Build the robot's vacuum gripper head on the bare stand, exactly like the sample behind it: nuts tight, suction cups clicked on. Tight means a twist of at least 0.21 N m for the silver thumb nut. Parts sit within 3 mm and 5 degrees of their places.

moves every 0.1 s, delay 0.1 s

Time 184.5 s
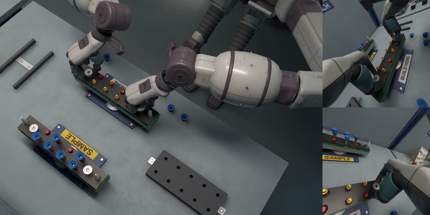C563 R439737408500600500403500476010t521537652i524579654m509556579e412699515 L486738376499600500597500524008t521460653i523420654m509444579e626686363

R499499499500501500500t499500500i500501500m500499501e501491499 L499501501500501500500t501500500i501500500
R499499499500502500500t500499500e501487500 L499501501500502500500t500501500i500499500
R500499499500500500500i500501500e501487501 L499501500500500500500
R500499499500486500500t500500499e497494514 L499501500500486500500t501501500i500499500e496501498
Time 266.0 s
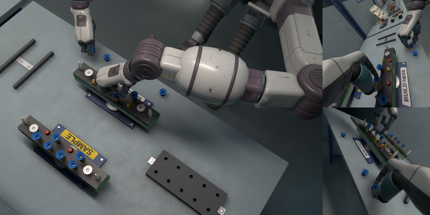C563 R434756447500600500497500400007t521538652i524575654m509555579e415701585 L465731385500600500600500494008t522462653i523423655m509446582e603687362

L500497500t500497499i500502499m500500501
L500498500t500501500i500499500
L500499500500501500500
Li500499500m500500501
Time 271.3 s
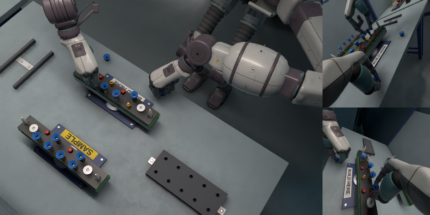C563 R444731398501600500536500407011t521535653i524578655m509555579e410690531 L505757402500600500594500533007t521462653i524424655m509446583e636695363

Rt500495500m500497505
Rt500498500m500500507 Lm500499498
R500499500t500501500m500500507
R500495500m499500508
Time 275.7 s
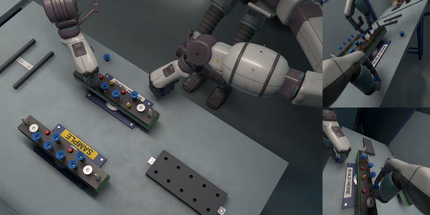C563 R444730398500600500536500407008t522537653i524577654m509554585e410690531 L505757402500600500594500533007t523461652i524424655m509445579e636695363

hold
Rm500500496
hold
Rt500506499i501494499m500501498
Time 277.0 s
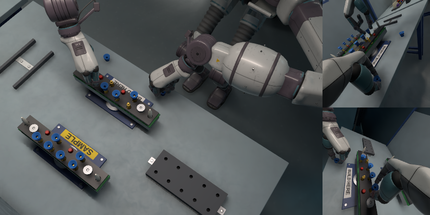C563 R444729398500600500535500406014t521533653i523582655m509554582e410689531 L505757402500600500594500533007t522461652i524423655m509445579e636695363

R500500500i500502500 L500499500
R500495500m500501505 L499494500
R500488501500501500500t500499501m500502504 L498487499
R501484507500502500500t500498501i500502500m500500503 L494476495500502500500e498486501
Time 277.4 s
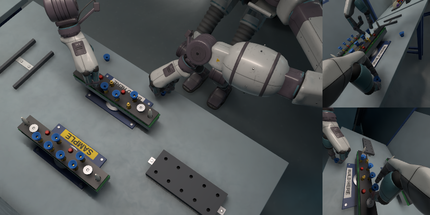C563 R444729398500600500535500406018t521531653i523585655m509554587e410688531 L505756402500600500594500533007t521462653i524424655m509445579e635695363

R502485516500504500500t500498500m500500503 L490467492500504500500e496481501
R503492530500508500500m500500502 L484460488500506500500e494482501
R504502542500511500500m500500502 L480457485500508500500e489482501
R505515548500512500500m500500502 L478456483500509500500
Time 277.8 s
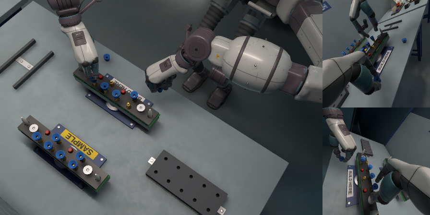C563 R445723405500600500529500404021t521529653i523587655m509555591e410686538 L501744399500600500596500528007t521462653i524424655m509445579e634689363

R505523548500512500500 L478458482500509500500
R506528545501511500500 L477463481500509500500
R506530543501511500500 L476469479500509500500
R505529540501510499500e505511541 L472481477500511500500e477496498
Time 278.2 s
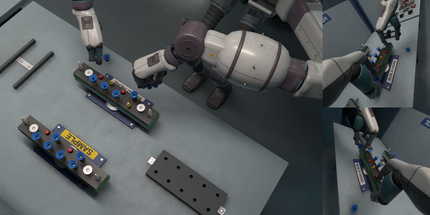C563 R447732425499600500512500401022t521529653i523587655m509555593e410690558 L491726391500600500599500515007t521462653i524424655m509445579e628683363

R504525536500509499500 L470493475500512500500e473499498
R503518526500507500500 L472506477500511499500
R502512516501504500500 L477513481500509500500
R501506507501502500500 L487516488500505500500
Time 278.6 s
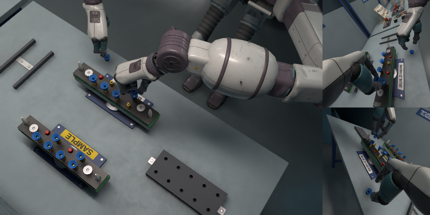C563 R449742439500600499499499400022t521529653i523587655m509555593e412694573 L479722382500600500600500499007t521462653i524424655m509445579e617683362

L495514494500502501500
L499507499
hold
Lt502491498
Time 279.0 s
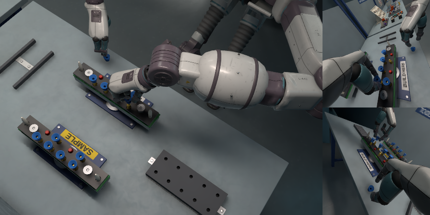C563 R450744441500600500497500400022t521529653i523587655m509555593e412695575 L476728378500600500600500494008t521462653i524424655m509445579e614687362

L500501500
hold
hold
hold
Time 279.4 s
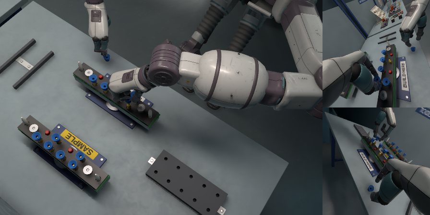C563 R450744441500600500497500400022t521529653i523587655m509555593e412695575 L476728378500600500600500494008t522462653i523423655m509445579e614687362

hold
R499504495 L501501500
R499509490 L502503500
R500519491 L499507498
R500526496 L497510497
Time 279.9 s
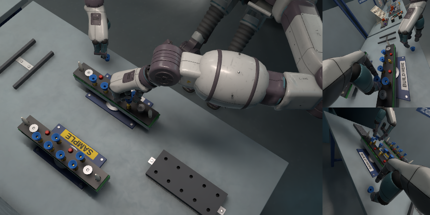C563 R449746439500600500497500400022t521529653i523587655m509555593e411695573 L476728378500600500600500494008t522463653i523423655m509445579e614687362

R500525500 L497509498
R500518501t500501500i500497500e500504501 L499506500
R500509500t500505500i500494500e500499501
Rt500508500i500491500 L501501500
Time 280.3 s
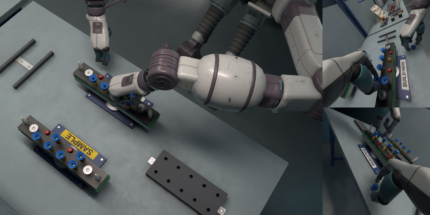C563 R449755438500600500497500400021t521529653i523586655m509555593e411698572 L475732378500600500600500494008t522463653i523423655m509445579e614689361

Rt500511500i500494500
R500500500t500505500i501494500
Rt500503500i501495500
Rt501500500i501495499
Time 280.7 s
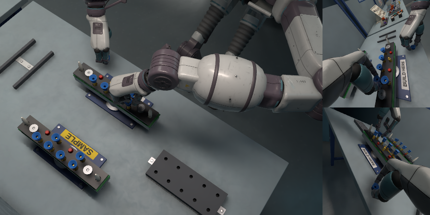C563 R449756438500600500497500400009t521538653i523579655m509555593e411698572 L475732378500600500600500494008t522463653i523423655m509445579e614689361

Rt501504499i501493498m500500497
Rt501509497i501491497m500499496
Lt501493498i501506498
Rt501511498i501491498m500500496 Lt500498499i500502499
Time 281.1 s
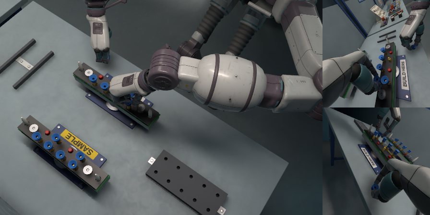C563 R449756438500600500497500400007t521537653i524576655m509554590e411698572 L475732378500600500600500494008t522463653i523423655m509445579e614689361

Rt501510498m500500496 Lt500501500i500499500
Rt501509498m500500496
Rm500500496 Lt500501500
Lt500501500i500499500
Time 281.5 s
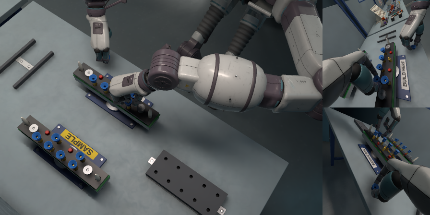C563 R449756438500600500497500400006t521539653i524576655m509554585e411698572 L475732378500600500600500494011t521464653i523422655m509445579e614689361

Rm500500496 Lt500503500i499497500
Lt500506500i499492499m500500502
Rm500500496 Lt500505500i499494500m500500505
Lt500502500m500501505
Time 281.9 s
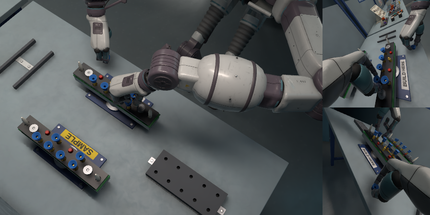C563 R449756438500600500497500400006t521539653i524576655m509554581e411698572 L475732378500600500600500494017t521468653i523417655m509445580e614689361

L500499500m500502509
Rm500502499 L500495500m500501508
L500490500t500497500i500504500m500500508
L500487501499500499500t500494500i501507500
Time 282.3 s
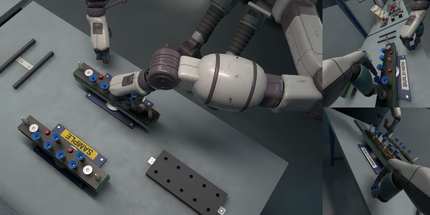C563 R449756438500600500497500400007t521539653i524576655m509555579e411698572 L475731378499600500600501494018t521469653i522414655m509447590e614689361

L501487501t500490500i501510500e499490502
L500491501t500489500
L500496500t500494500i501507500
L500501500t500496500i501506500
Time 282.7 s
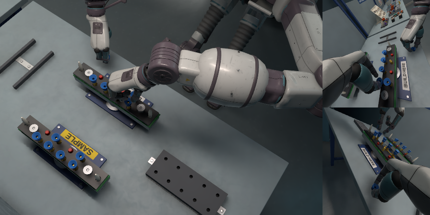C563 R449755438500600500497500400007t521539653i524576655m509556578e411697572 L476726378500600499600500494003t521459653i524424655m509446593e613685362

L500503499t500499499i501504499
L500505500t500494498i501507498m500500498
L500508500t500498500i500501500m500499500
L500509500t500498500i500503500
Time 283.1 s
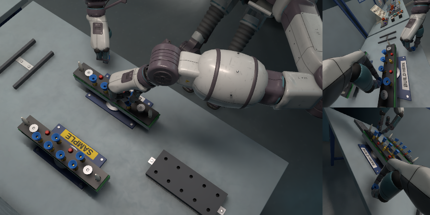C563 R449756438500600500497500400007t521539653i524576655m509556578e411697572 L476727378500600499600500494000t522454652i525431654m509446592e613686362

L500510500t500497499i501505498m500500498
L501512500t500496499i501506498m500501496
L501514499t501497499i501505498
L501514499m500500496
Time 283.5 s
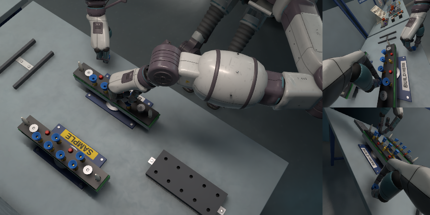C563 R449755438500600500497500400007t521539653i524576655m509556578e411697572 L475728378499600499600501494000t522452652i525432654m509446589e613687361

Lt501497499m500500497
L501508499t500502500i500500499m500500499
L502502499t500510501i499490501m500500504
L501497499t500516502i498484501m500500503e500495500
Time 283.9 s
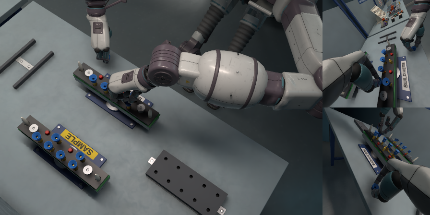C563 R449756438500600500497500400007t521539653i524576655m509556578e411698572 L475728378499600499600501494000t522453652i525431654m509446587e613687361

L501493500t500517501i498483501m500500503e500494501
L500493500i498488500m500500503e499495501
L500496500t500504500i499496500
hold
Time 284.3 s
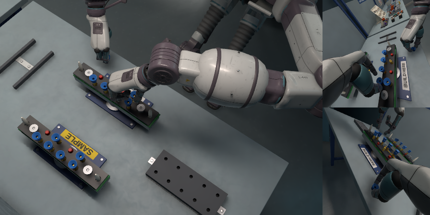C563 R449756438500600500497500400007t521539653i524576655m509556578e411698572 L476726378500600499600500494019t521470653i522414655m509446591e613686362

L500501500i500501500
L500505500t500499500
L500510500
L500512500
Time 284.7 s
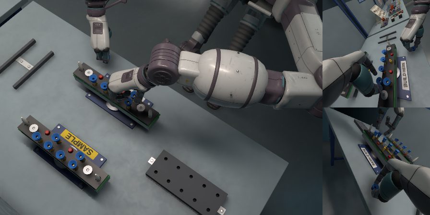C563 R449755438500600500497500400007t521539653i524576655m509556578e411698572 L476728378500600499600500494019t522470653i522414655m509446592e613686362

L500512500t500498500i500501500
L500508500t500495500i501505500
Lt500492500i501508500
Lt500496500i501510500
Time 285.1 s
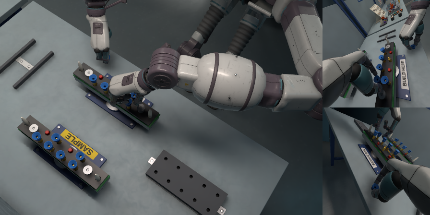C563 R449756438500600500497500400007t521539653i524576655m509556578e411698572 L476732378500600499600499494015t522466653i523417655m509446592e614688361

Rt502509498 L500500500500501500500t499496500i500504500
Lt500500499i500500499
L500501500500500500500t500496499i500503499m500500499
Lt501493498i501507498m500500496
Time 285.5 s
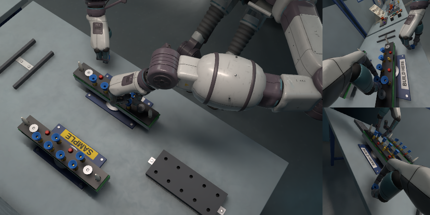C563 R449756438500600500497500400007t522539653i524576655m509556578e411698572 L476732378500600499600500493010t521464653i523421655m509446592e613688361

Lt501491498i501509498
L500498500i501508498m500500496
L500497500m500500496
L500496500m500500496
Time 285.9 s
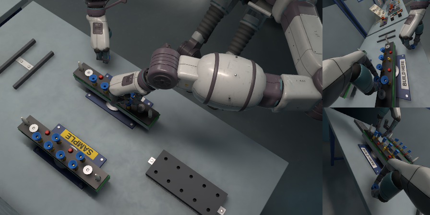C563 R449756438500600500497500400007t522539653i524576655m509556578e411698572 L476732378500600499600500494008t522462653i523422654m509446588e614688361

L500495500i501508498m500500496
L500495500
Lt500491498m500500496
hold
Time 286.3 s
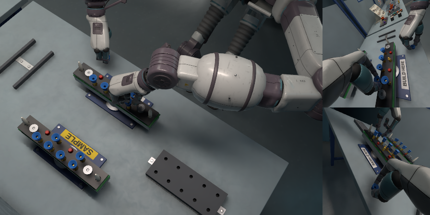C563 R449756438500600500497500400007t522539653i524576655m509556578e411698572 L476731378501600499600499494008t522463653i523422655m509446584e614688361

Lm500500496
Lt500493498i501506498m500500498
L500497500t500498499i500502499m500500501
L500499500t500501500i500499500
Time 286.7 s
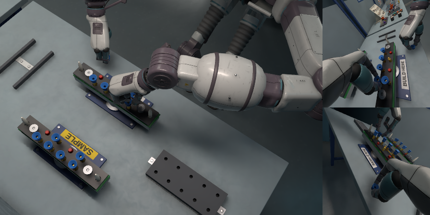C563 R449756438500600500497500400007t522539653i524576655m509556578e411698572 L476731378500600499600500494009t522463653i523422655m509446580e614688361

L501499500500501500500m500500502
Li500499500
L500501500t500501500
Lt500503500i500498500
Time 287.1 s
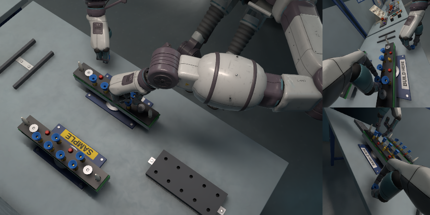C563 R449756438500600500497500400007t522539653i524576655m509556578e411698572 L476731378500600499600500493011t522464653i523420655m509446582e614688361

Lt500506500i499495500m500500503
Lm500499505
Lt499503500m500500505
R500499500 L500499500m500499505
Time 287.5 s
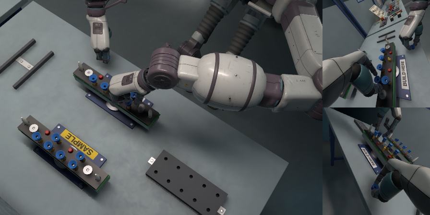C563 R449756438500600500497500400007t522539653i524576655m509556578e411698572 L476731378500600499600500493019t522469653i523415655m509445585e613688361

R500494499 L501494500m499499504e501494500
R501486496500499500500 L502487500t500501500i500499500m500500503e502492501
R504476487500496500500 L508479498t500504500i499495500m500500503
R506468476500493500500 L516475496t500507500i499492500
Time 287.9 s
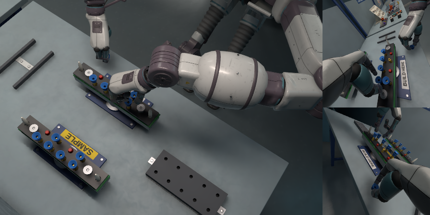C563 R450752437500600500498500400007t522539653i524576655m509556578e411697571 L476727378500600499600500493020t521470653i522414655m509445590e614687362

R509468466500490500500 L530482491m500500502
R511467459500488500500 L541490486501500500500m500500502
R512467456500488500500e499481451 L548495484i500499500e546504505
R511466455500488500500e500481451 L551497484e549503508
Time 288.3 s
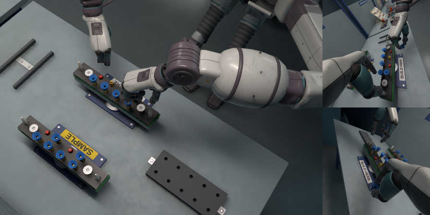C563 R453738422500600500513500401007t522539653i524576655m509556578e409692557 L489721374500600499600500493030t521476653i521407655m509445593e624686362

R511467457500488500500e502484452 L552496485e548504510
R511470458499488499500e504488453 L551496485
R509480464500489499500 L547498486
R507490471500492500500 L542497487
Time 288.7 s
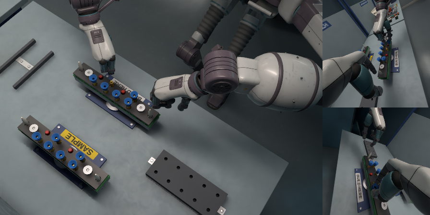C563 R458725405500600500530500405007t522539653i524576655m509556578e410685537 L511719367499600499600501493031t521477653i522407655m509445593e645688366

R504503483499495500500 L531499490
R501510493 L519498494
R499509499 L508499498
hold
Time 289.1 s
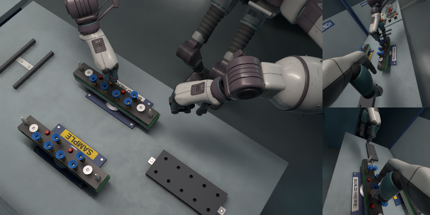C563 R460726398500600500536500407008t522538653i524576655m509556578e411685528 L523718363499600499600501493031t521477653i522407655m509445593e657691370

hold
hold
hold
hold
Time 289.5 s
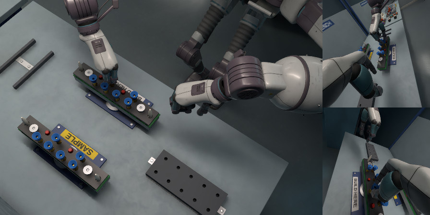C563 R460726398500600499536499407008t522538653i523577655m509556578e411686528 L523718363500600499600500493031t521477653i522406655m509445593e657691370

hold
R499502500
R499504500
R498507497
R499509495
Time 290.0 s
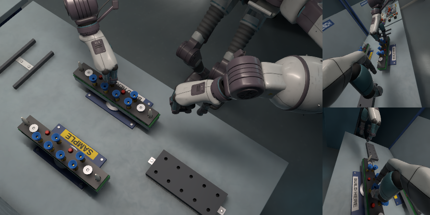C563 R459727398500600499536499407008t522538653i523577655m509556578e411686528 L523718363500600499600500493031t521477653i522406655m509445593e657691370

R499510497
R500508500e500500499
hold
hold
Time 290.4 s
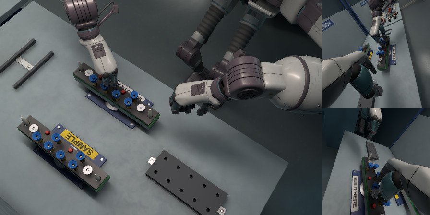C563 R459730397500600500536499407007t522539653i524576655m509556578e411687527 L523718364500600499600500493031t521477653i522407655m509445593e657691370

Ri501490497
hold
Rt501508498i501492498
Rt500503499i500498499
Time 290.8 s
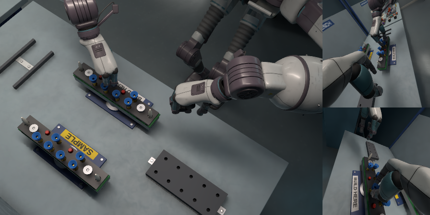C563 R459730397500600499536499407008t522538653i524576655m509556579e411687527 L523718364500600499600500493031t521477653i522407655m509445593e657691370

Rt500500499i500501500
Rt500499500
Ri500501500
Rt500499500i500501500
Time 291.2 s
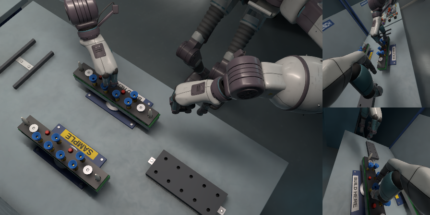C563 R459731397500600500536500407011t522536653i523578655m509556579e411687527 L523718364500600499600500493031t521477653i522407655m509445593e657691370

R500500500t500497500i499503500
Rt500493500i499507500m500498503
Rt500495500m500499504
Rt500498500m500499509
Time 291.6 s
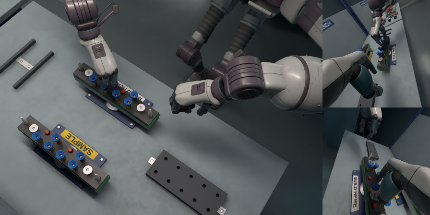C563 R459731397500600499536499407017t522532653i523582655m509555580e411687527 L523718364500600499600500493031t521477653i522407655m509445593e657691370

Rm500499509
Rm500499508
R500499500m499500506
R500494501501500501500m499500503
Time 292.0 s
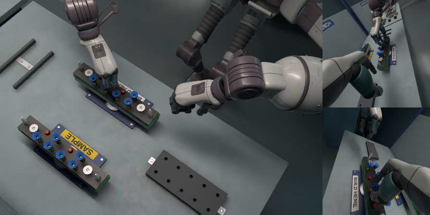C563 R459731397500600499536499407018t522531653i522585655m509554590e411687527 L523718363500600499600500493031t521477653i522407655m509445593e657691370

R501489501t500502500i501497500m500501502
R501486501t500505500i501493500
R501487501t500508500i501490500
R500491501t500510500i501489500
